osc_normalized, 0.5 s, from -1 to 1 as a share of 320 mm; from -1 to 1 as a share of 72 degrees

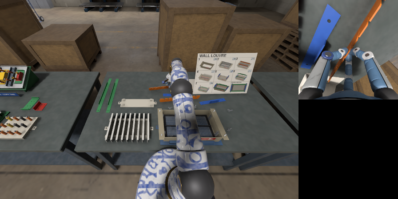R 749 -21 893, 21 3 -98, 97 13 21, 0, tips 0 -8 147, 5 5 146, -5 5 146. Base. Head 0 49. Camera 19 151 1546, 66 0 -75, 0 -100 0

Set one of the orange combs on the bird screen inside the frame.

[-0.170, -0.049, 0.162, 0.000, 0.024, -0.017, 0.66, 0.000, 0.000, 0.000, 0.000, 0.000, 0.000, 0.000, 0.000, 0.000, 0.000, 0.000, 0.000, 0.000, 0.000]
